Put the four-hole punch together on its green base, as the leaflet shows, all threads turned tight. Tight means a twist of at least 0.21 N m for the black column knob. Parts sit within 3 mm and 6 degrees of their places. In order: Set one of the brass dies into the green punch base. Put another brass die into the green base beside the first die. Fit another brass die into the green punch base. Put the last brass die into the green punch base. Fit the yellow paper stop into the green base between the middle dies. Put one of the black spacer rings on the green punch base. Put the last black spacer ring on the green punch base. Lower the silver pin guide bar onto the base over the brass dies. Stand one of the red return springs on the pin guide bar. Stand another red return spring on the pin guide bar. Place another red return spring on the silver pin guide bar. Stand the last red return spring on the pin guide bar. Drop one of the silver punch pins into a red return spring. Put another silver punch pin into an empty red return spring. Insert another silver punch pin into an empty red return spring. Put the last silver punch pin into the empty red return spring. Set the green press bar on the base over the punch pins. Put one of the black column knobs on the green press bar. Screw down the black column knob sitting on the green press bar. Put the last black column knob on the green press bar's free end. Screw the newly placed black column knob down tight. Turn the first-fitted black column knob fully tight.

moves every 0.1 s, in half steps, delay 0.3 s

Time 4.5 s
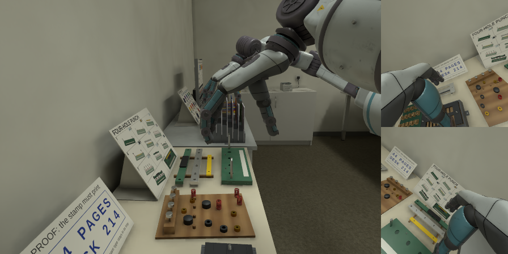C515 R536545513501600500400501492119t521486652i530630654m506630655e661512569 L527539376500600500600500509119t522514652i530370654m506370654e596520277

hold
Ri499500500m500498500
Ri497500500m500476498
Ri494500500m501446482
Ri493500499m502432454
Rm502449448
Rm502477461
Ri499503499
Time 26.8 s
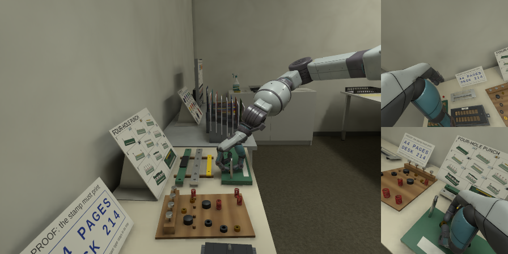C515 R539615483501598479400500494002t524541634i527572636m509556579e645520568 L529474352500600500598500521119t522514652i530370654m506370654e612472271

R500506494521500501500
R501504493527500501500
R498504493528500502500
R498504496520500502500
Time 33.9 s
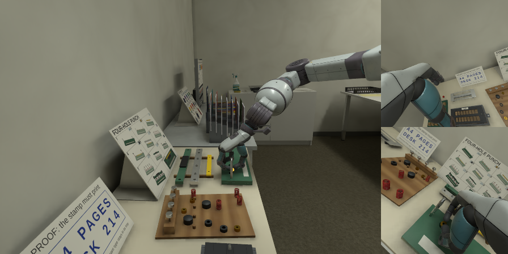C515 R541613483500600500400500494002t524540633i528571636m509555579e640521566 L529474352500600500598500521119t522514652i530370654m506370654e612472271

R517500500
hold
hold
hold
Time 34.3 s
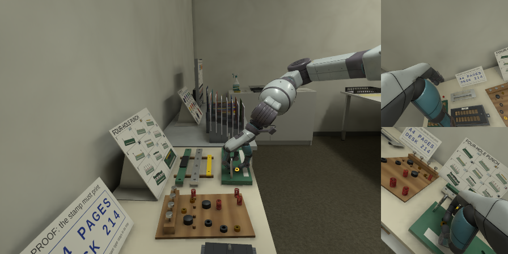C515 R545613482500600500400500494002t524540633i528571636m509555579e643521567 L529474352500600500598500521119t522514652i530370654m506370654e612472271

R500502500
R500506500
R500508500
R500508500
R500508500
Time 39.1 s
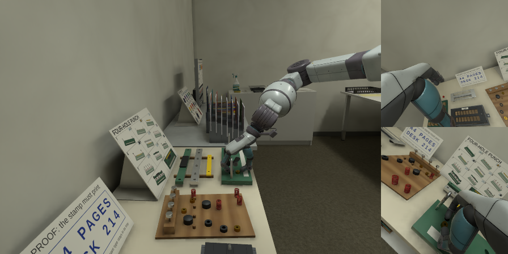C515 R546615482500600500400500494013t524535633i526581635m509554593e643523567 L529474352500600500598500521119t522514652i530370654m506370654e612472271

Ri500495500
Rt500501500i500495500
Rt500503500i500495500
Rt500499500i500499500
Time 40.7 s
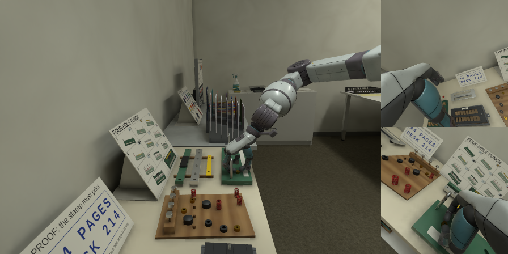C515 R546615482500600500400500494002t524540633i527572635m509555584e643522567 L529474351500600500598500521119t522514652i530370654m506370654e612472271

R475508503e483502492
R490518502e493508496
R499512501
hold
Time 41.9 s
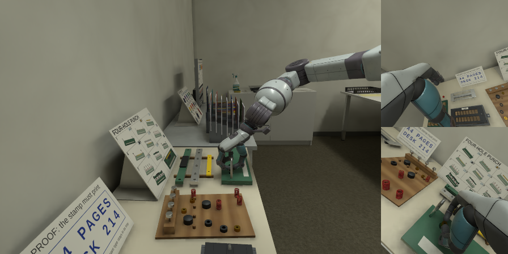C515 R540613483500600500400500494003t524541633i528572635m509556580e640522566 L529474351500600500598500521119t522514652i530370654m506370654e612472271

R500512500
R500510500
R500508500
hold
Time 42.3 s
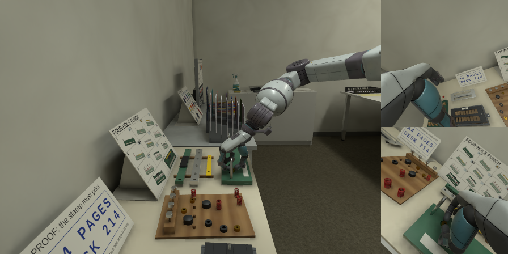C515 R541614483500600500400500494003t524541633i528572635m509556580e641522566 L529474352500600500598500521119t522514652i530370654m506370654e612472271

hold
R500500500
hold
hold
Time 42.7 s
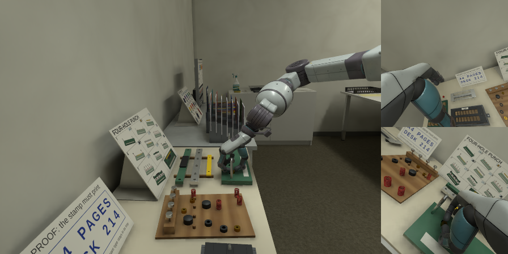C515 R541615483500600500400500494003t524541633i528572635m509556580e640522566 L529474352500600500598500521119t522514652i530370654m506370654e612472271

hold
hold
hold
R497496500
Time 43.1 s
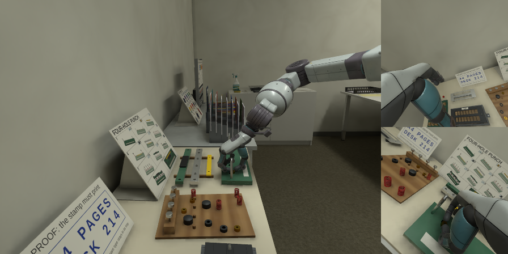C515 R541615483500600500400500494003t524541633i528572635m509556580e640522566 L529474352500600500598500521119t522514652i530370654m506370654e612472271

R497492500
R493492499
R490494499
hold
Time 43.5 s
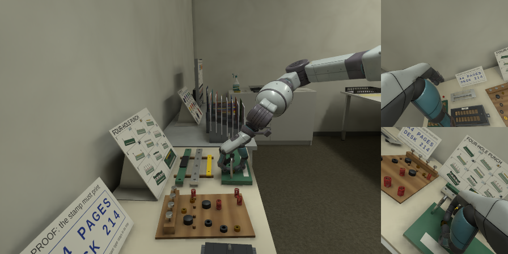C515 R541615483500600500400500494003t524541633i528572635m509556580e640522566 L529474352500600500598500521119t522514652i530370654m506370654e612472271

hold
hold
R500500500
R500498500
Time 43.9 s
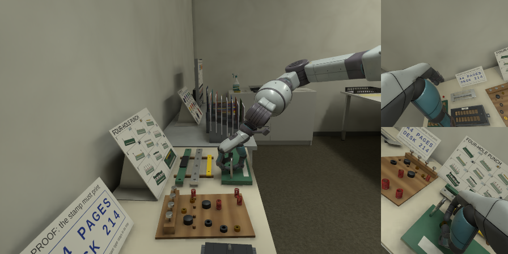C515 R539614483500600500400500494003t524541633i528572635m509556580e640522565 L529474352500600500598500521119t522514652i530370654m506370654e612472271

R500488500
R500480500
R500490500
R501506499
R501510499
R500504500
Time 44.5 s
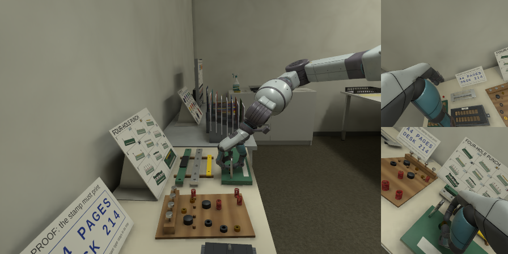C515 R539611483500600500400500494003t524541633i528572635m509556580e640522566 L529474352500600500598500521119t522514652i530370654m506370654e612472271

hold
hold
R501500501
R504500501
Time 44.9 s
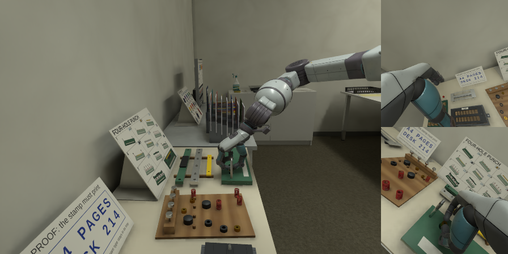C515 R539612483500600500400500494003t524541633i528572635m509556580e640522566 L529474352500600500598500521119t522514652i530370654m506370654e612472271

R508502500
R508504500
R507506501
R503508500
R500510500t502509496m500500499
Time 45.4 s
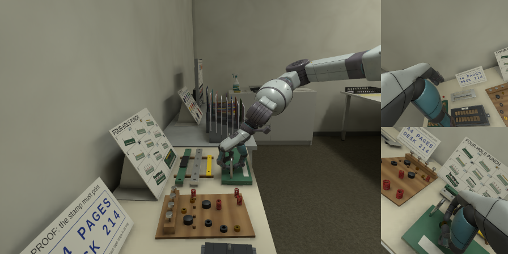C515 R540612483500600500400500494003t524541633i528572635m509556580e641522566 L529474352500600500598500521119t522514652i530370654m506370654e612472271

R500512500
R500512500
hold
R500500500
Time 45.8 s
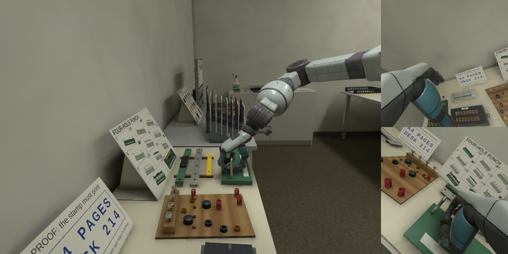C515 R541614483500600500400500494003t524541633i528572635m509556580e641522566 L529474352500600500598500521119t522514652i530370654m506370654e612472271

hold
hold
hold
hold
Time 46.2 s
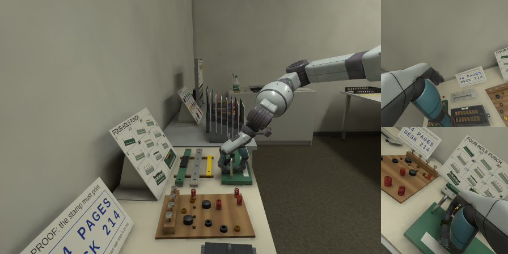C515 R541615483500600500400500494003t525541633i528572635m509556579e641523566 L529474352500600500598500521119t522514652i530370654m506370654e612472271

hold
R500496500
R497492500
R492492500
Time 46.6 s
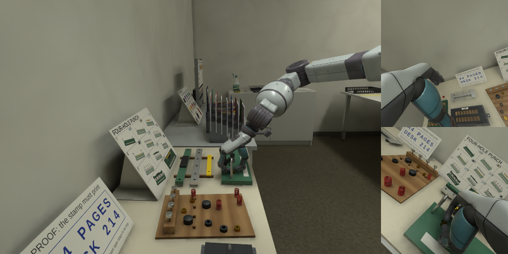C515 R541615483500600500400500494003t525541633i528572635m509556579e641523566 L529474352500600500598500521119t522514652i530370654m506370654e612472271

R489494500
hold
hold
hold
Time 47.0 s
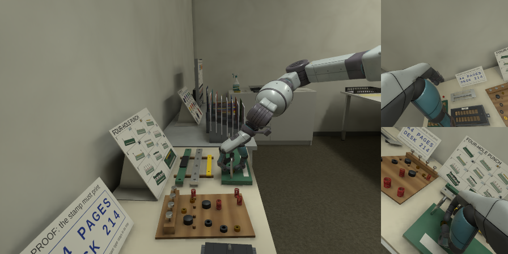C515 R540614483500600500400500494003t525541633i528572635m509556579e640522566 L529474352500600500598500521119t522514652i530370654m506370654e612472271

R500488500
R500478500
R499488499
R499506499
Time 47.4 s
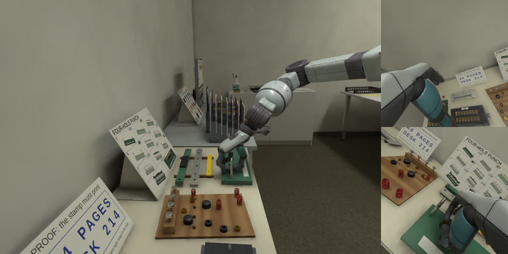C515 R540614483500600500400500494003t525541633i528572635m509556579e640523566 L529474352500600500598500521119t522514652i530370654m506370654e612472271

hold
R499504501
hold
hold
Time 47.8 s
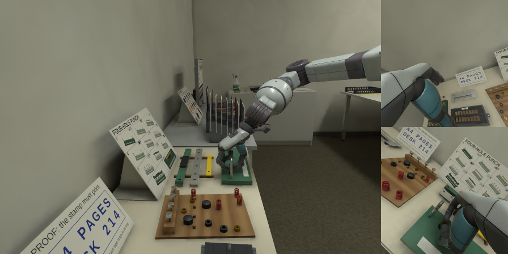C515 R540612483500600500400500494003t525541633i528572635m509556579e640522566 L529474351500600500598500521119t522514652i530370654m506370654e612472271

R500500500499500501500
R499504501489500500500
R500506503479500499500
R499508504472500498500
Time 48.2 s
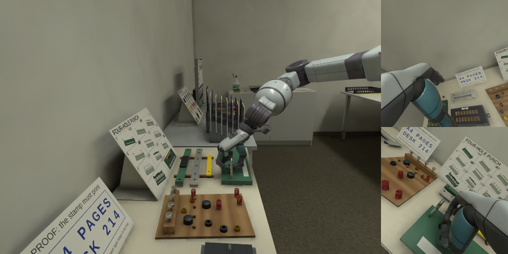C515 R539612483500600500400500494003t525541633i528572635m509556579e640522566 L529474352500600500598500521119t522514652i530370654m506370654e612472271

R500508506472500498500
R500508503482500499500
R500508500
R499506501
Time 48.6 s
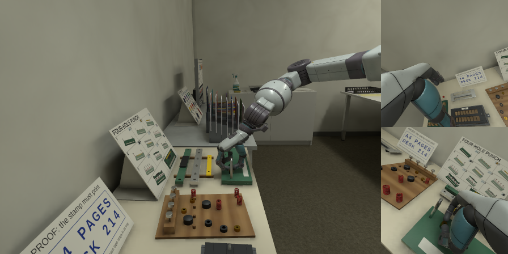C515 R539613482501599488400500494003t525541633i528572635m509556579e644522567 L529474351500600500598500521119t522514652i530370654m506370654e612472271

R500504503
R502502504
R500502506
R500502503
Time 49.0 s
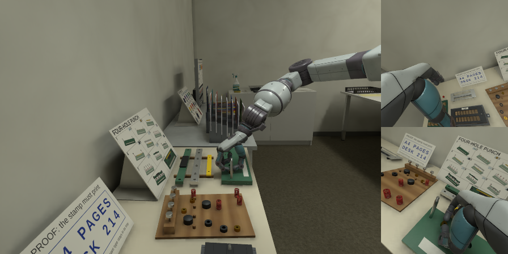C515 R539615482501598480400500494003t525541633i528572635m509556579e645522568 L529474352500600500598500521119t522514652i530370654m506370654e612472271

R500504500
R500504497511500500500
R500502494523500502500
R500502492528500502500
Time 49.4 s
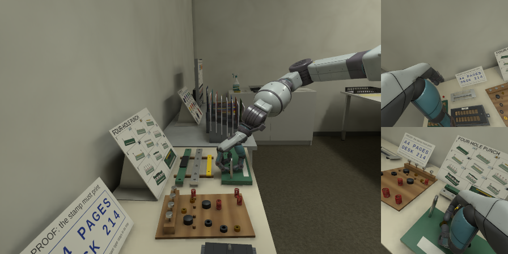C515 R539615483501598480400500494003t525541633i528572635m509556579e646522568 L529474352500600500598500521119t522514652i530370654m506370654e612472271

R501502493528500502500
R498500496518500501500
R499500499
hold
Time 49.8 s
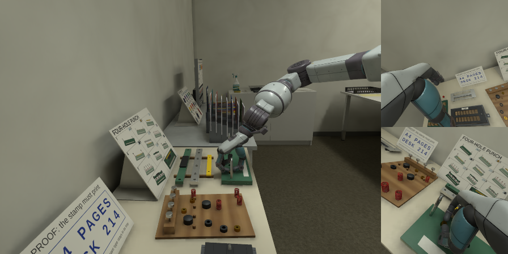C515 R539616483500600492400500494003t525541633i528572635m509556579e642523566 L529474352500600499598500521119t522514652i530370654m506370654e612472271

hold
Rt501505498i500496498
Rt499500500i500499500
Rt500499500i500501500
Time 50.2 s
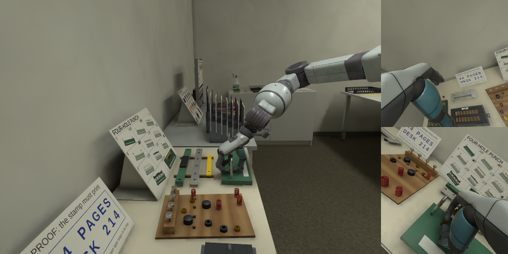C515 R539616483500600500400500494003t525541633i528572635m509556579e640524565 L529474352500600500598500521119t522514652i530370654m506370654e612472271

hold
Rt500498500i500502500
Rt500497500i499505500m500499505
Rt500498500i499505500m500500507
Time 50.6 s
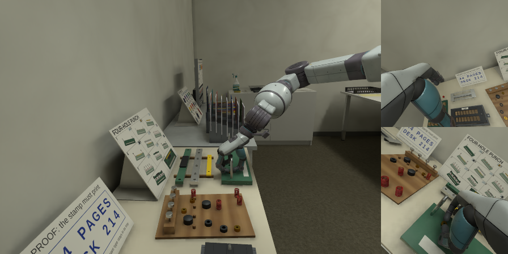C515 R539616483500600500400500494003t525540634i528572635m509556579e640524565 L529474351500600500598500521119t522514652i530370654m506370654e612472271

Rt499500500m500500507
Rm500500508
Rm500499506
Rm500499506
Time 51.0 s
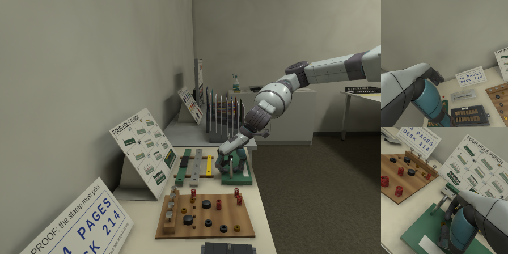C515 R539616483500600500400500494008t525538633i527577635m509555584e640524565 L529474352500600500598500521119t522514652i530370654m506370654e612472271

hold
hold
R501476499t500497500i499503500e504488504
R501448496t500496500i499504500e506478506
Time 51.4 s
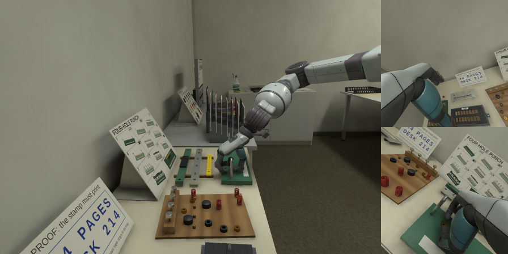C515 R539616483500600500400500494007t524539634i527578635m509554592e640524565 L529474352500600500598500521119t522514652i530370654m506370654e612472271

R500418486500496500500e506474506
R498404470500492500500e494474500
R495406445500486500500
R491420422500480500500
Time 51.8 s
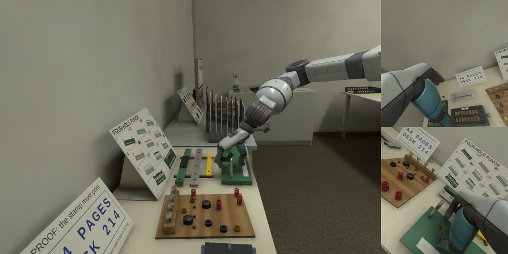C515 R539609482500600500400500494011t524536633i526581635m509554593e640522566 L529474352500600500598500521119t522514652i530370654m506370654e612472271

R490442404501474499500
R488464394501472499500
R486484387500470500500e424506458
R488496386500470500500
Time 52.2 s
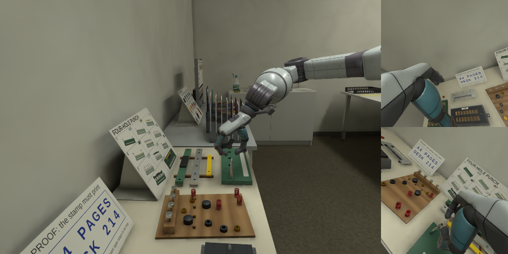C515 R538591470499600500402499482013t524535634i526582635m509554593e637518565 L529474352500600500598500521119t522514652i530370654m506370654e611472271

R488508386499468499500
R489518387499468499500
R488524389499470501500e427518438
R488530389499472501500e428518434
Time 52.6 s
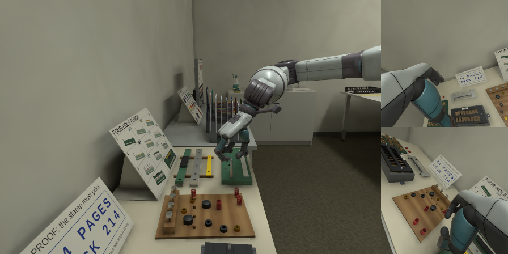C515 R535588446500600501408500461013t524535634i526582635m509554593e621520556 L529474352500600499598500521119t522514652i530370654m506370654e612472271

R488536391499472501500e432522429
R488542394500470500500e436526428
R489548398500472500500e442528428
R490552407497476500500e450530430
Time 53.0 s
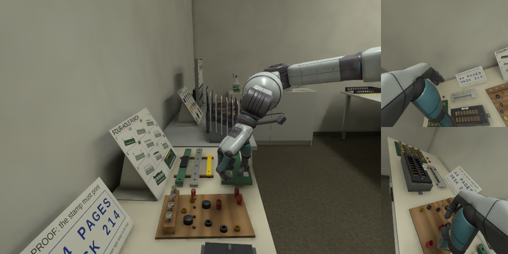C515 R532593422500600501419500442013t524535634i526582635m509554593e604524543 L529474352500600499598500521119t522514652i530370654m506370654e611472271

R493548435499482501500
R496542466499490501500
R500526489
hold
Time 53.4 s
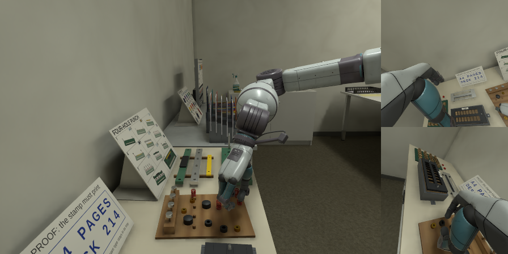C515 R530603402500600501431501427013t524535634i526582635m509554593e592529527 L529474351500600499598500521119t522514652i530370654m506370654e611472271

hold
hold
R499518501
R497536500
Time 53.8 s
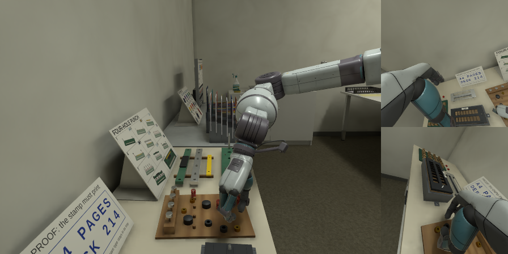C515 R530608399500600501433500426013t524535634i526582635m509554593e589533523 L529474352500600499598500521119t522514652i530370654m506370654e612472271

R499544501
R499540501
R500534500
R500524500
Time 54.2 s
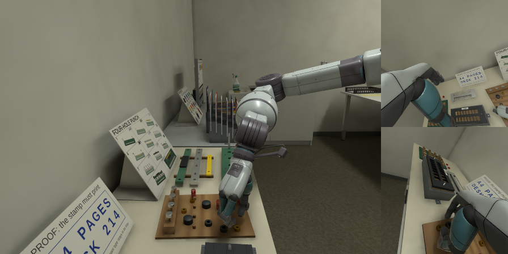C515 R529613399500600501433500426013t524535634i526582635m509554593e590535523 L529474351500600500598500521119t522514652i530370654m506370654e612472271

R500512500
hold
hold
Rt500502500i500498500
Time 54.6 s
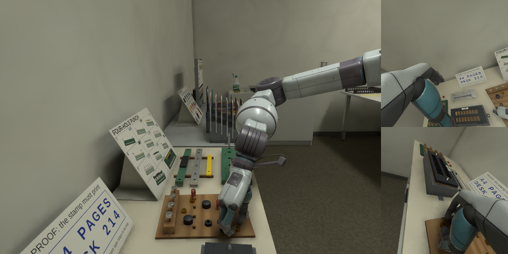C515 R529619399500600500433500426013t524535634i526582635m509554593e590539522 L529474352500600500598500521119t522514652i530370654m506370654e612472271

Rt500505500i500495500
hold
Ri501495500
Ri501495500
Ri501495500
Rt500502500i500495500
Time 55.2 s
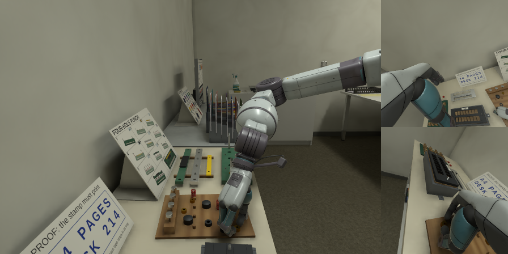C515 R529619399500600500433500426007t524539634i526578636m509554593e590539522 L529474352500600500598500521119t522514652i530370654m506370654e612472271

Rt500504500i500495500
Rt500501499i500499499
Rt501503498i501497498m500500498
Rm500500496
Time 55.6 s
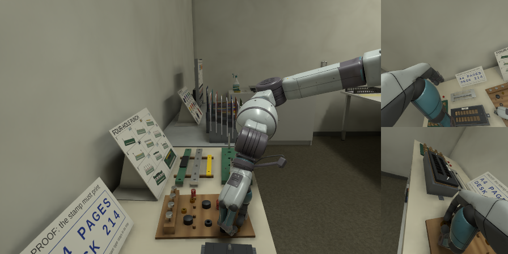C515 R529619399500600500433500426003t524540634i527573636m509554593e590539522 L529474352500600500598500521119t522514652i530370654m506370654e612472271

Rt501504498i501495498
Rm500500496
Rt500505498m500500496
Ri501494498
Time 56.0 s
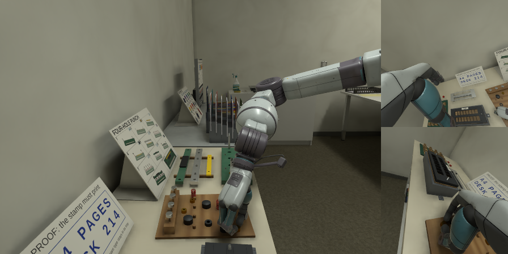C515 R529619399500600500433500426002t524541633i527572635m509554590e590539522 L529474352500600500598500521119t522514652i530370654m506370654e612472271

R499498501t501506498m500500497
R500480506t501507497i501493497m500500497e499482507
R502458516500502500500e503472517
R505440541500510500500t501509497i501492496m500501497e519464541
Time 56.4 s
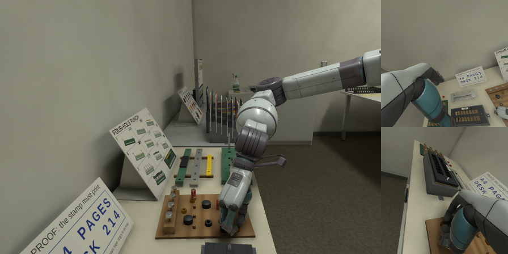C515 R529619399500600500433500426002t524540633i527572636m509554586e590539522 L529474352500600500598500521119t522514652i530370654m506370654e612472271

R508436569500516500500
R510440593500520500500t501510496i502491495m500501497
R512446600499520499500
R511450602499522499500e561464572
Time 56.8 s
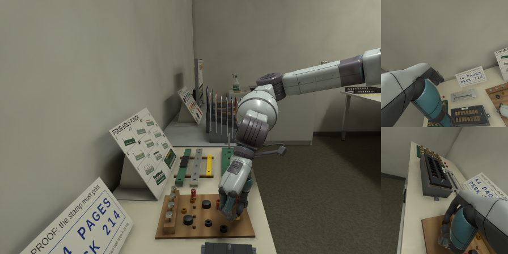C515 R530610405499600500430500429002t524541634i527571636m509555582e592534526 L529474351500600500598500521119t522514652i530370654m506370654e612472271

R509454603501522499500e562462568
R511458604501522499500m500500498e566466564
R512462606501522499500e571472562
R512466609501524499500e575472561
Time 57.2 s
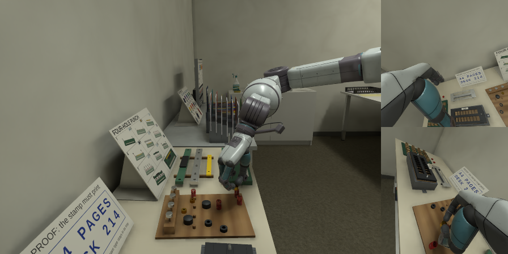C515 R532598426499600499420499441002t524541634i527572636m509556580e604527542 L529474352500600500598500521119t522514652i530370654m506370654e612472271

R511470610501524499500e575478552
R511474610500524500500e580474552
R514482610500524500500
R512488611501524499500
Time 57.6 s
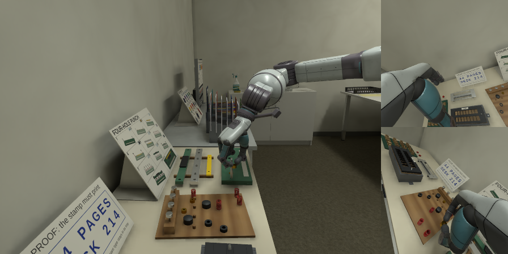C515 R535591449499600500411499455002t524541634i527572636m509556578e619521555 L529474351500600500598500521119t522514652i530370654m506370654e612472271

R511494613501524499500
R512508611501524499500
R511522610500524500500
R511540602500522500500
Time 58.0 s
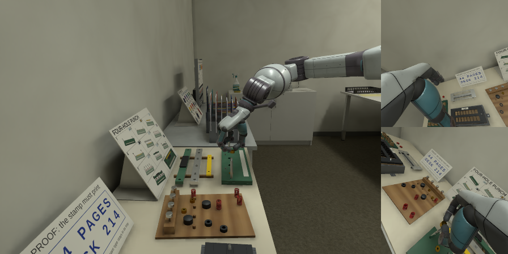C515 R538587472499600500404499471002t524541634i527572636m509556578e637517565 L529474352500600500598500521119t522514652i530370654m506370654e611472271

R508560590501520499500
R506582566501516499500
R502592544501510501500
R500580523e496510499
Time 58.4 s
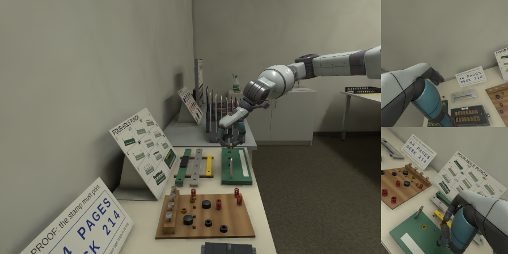C515 R540591492500600500401499486002t524541634i527572636m509556578e652514571 L529474352500600500598500521119t522514652i530370654m506370654e611472271

R500558508e487504496
R500530500e491502497
hold
hold
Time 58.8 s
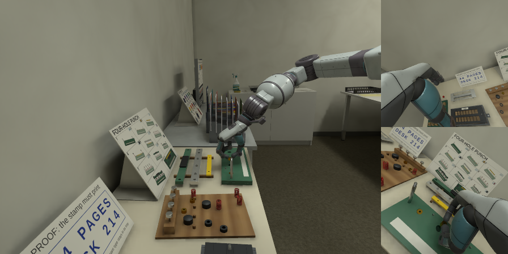C515 R541610503500600500400500494002t524541634i527572636m509556578e654516571 L529474352500600500598500521119t522514652i530370654m506370654e612472271

hold
R500500500497500500500
R499504501487500499500
R500506503477500498500
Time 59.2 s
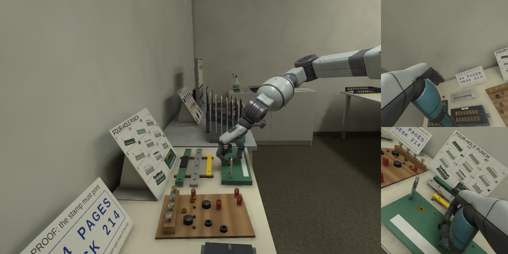C515 R542612503499600501400500494002t524541634i527572636m509556578e653517571 L529474352500600500598500521119t522514652i530370654m506370654e612472271

R502508504472500498500
R502508504473500499500
R502510504483500500500
R500508503493500499500
